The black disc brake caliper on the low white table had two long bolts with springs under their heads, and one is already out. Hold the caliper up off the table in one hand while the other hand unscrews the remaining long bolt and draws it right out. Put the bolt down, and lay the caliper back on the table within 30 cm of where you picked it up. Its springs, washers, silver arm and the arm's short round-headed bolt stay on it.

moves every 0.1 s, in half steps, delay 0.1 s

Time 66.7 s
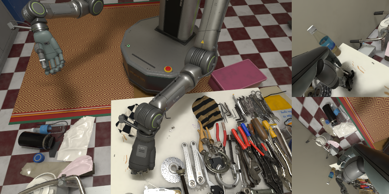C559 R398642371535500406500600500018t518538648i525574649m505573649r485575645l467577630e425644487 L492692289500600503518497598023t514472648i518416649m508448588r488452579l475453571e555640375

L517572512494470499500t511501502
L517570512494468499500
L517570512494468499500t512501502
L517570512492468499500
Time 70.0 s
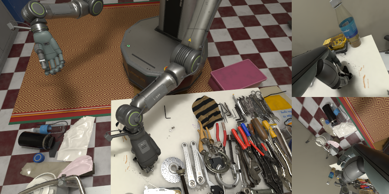C559 R398642371535500406500600500018t518538648i525574649m505573649r485575645l467577630e425644487 L496697291498600500444499583027t522475648i518415649m507447589r488452579l475453571e541637376

hold
L509522507501494496500i499503500
Lt495493499m500501499
Lt496493499
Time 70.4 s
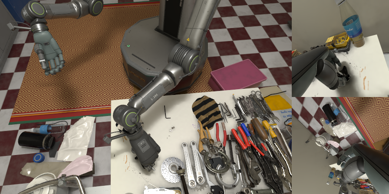C559 R398642370535500406500600500018t518538648i525574649m505573649r485575645l467577630e425644487 L496697291499600500437499578025t514474648i518414649m507448589r488452579l475453571e539637376

Lt497492499
Li499504499
Lt498493499
Lt499493500i499503500
hold
Lt500493499
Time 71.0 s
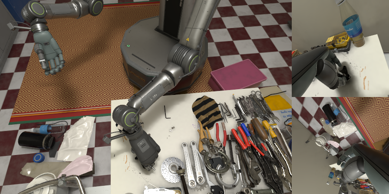C559 R398642371535500406500600500018t518538648i525574649m505573649r485575645l467577630e425644487 L496697292499600500437499578024t515473648i518415649m507448588r488452579l475453571e538636376

L509524505500496498500
L511524508500488498500t501493499
L511522508500480498500t501493499i499503499
L511522510500476498500
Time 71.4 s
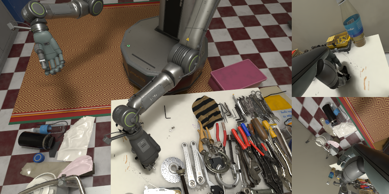C559 R398642371535500406500600500018t518538648i525574649m505573649r485575645l467577630e425644487 L497697292499600500434499575024t515473648i518415649m507448588r488452579l475453571e538636375

L511522510500474498500t502493499i499503499
L511522511500474498500
L511522511500474498500
L511522511500472498500t503493499
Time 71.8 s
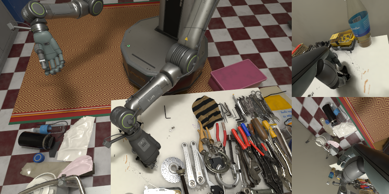C559 R398642371535500406500600500018t518538648i525574649m505573649r485575645l467577630e425644487 L498697293499600500424499565023t516473648i518416649m507448589r488452579l475453571e535634374

L509522509500476498500
Lm499500499
Lt502494500
hold
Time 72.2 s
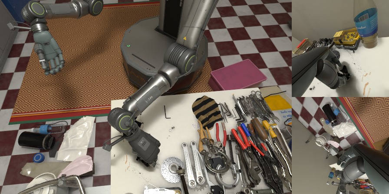C559 R398642371535500406500600500018t518538648i525574649m505573649r485575645l467577630e425644487 L498697293499600500419499558023t517472648i518416649m507448588r488452579l475453571e534633372

Lt503494500
Lt503495499
hold
L503520504i498502500
L502512502500502498500t503495499
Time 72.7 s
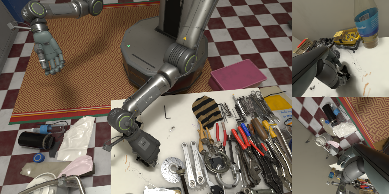C559 R398642371535500406500600500018t518538648i525574649m505573649r485575645l467577630e425644487 L498697293499600500418499558023t517473648i518416649m507448588r488452579l475453571e534633372

L500502502500506498500t504495500
L498494500500510498500
L496482497500514500500
L495470495500518500500
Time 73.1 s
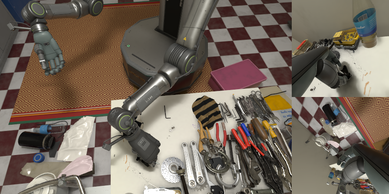C559 R398643370535500406500600500018t518538648i525574649m505573649r485575645l467577630e425644487 L498696293500600501421500561022t520472648i517415649m507448588r488452579l475453571e534633373

L497460494500520500500t500497500m500500501
L497456494498522500500t499500500i501500500
L499454494500520500500t498503500i501499500
L499454496500520500500t498504500
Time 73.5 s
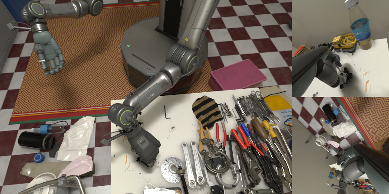C559 R397642370535500406500600500018t518538648i525574649m505573649r485575645l467577630e425644487 L497690293500600500428500569019t520469648i518416649m507449588r488452579l475453571e536635374

L498462498500516500500
L498476498t499502500
L500490500500506502500
hold
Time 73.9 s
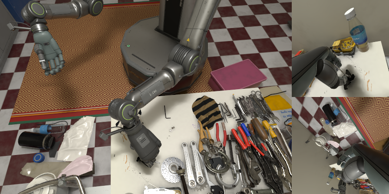C559 R397643370535500406500600500018t518538648i525574649m505573649r485575645l467577630e425644487 L497684292500600500433500575023t518472648i518415649m507448588r488452579l475453571e538636375

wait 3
L500502498
hold
L510502497500508500500
L521504497500518500500
